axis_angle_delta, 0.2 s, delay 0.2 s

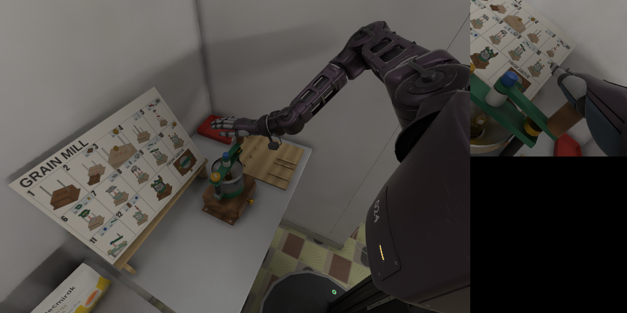R 441 -316 221, 46 7 -88, 89 -8 46, 25, tips 46 87 62, 22 120 82, 3 129 86, -15 121 82, -34 103 71. Base. Camera 262 182 742, 22 -63 -74, -96 -29 -4

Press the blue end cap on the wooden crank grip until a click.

position: -0.1 0.1 -0.8; rotation: 0.50 0.87 0.00 0.4; gripper: 2.4; thumb: 0.0 0.0 0.0; index: 0.0 0.1 0.0; middle: 0.0 0.0 0.0; ring: 0.0 0.0 0.0
base: 0.0 0.0 0.0
